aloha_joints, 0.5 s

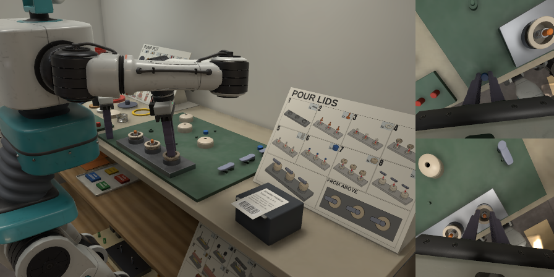R joints 86 31 -96 121 -101 88 -49, 361 -99 72, 7 -6 -100, -65 -76 0, 26. L joints 89 66 -111 130 75 -74 45, 327 262 24, 0 -1 -100, -35 -94 0, 19. Torso joints 315. Base. Camera -210 -927 528, 61 70 -39, 75 -66 -1
[1.558, 1.161, -1.933, 2.274, 1.317, -1.285, 0.790, 0.15, 1.497, 0.541, -1.669, 2.111, -1.766, 1.544, -0.853, 0.20, 0.315, 0.000, 0.000, 0.000]

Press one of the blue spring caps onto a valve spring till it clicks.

[1.627, 1.044, -1.878, 2.265, 1.424, -1.348, 0.872, 0.07, 1.548, 0.565, -1.634, 2.048, -1.712, 1.565, -0.998, 0.20, 0.312, 0.000, 0.000, 0.000]
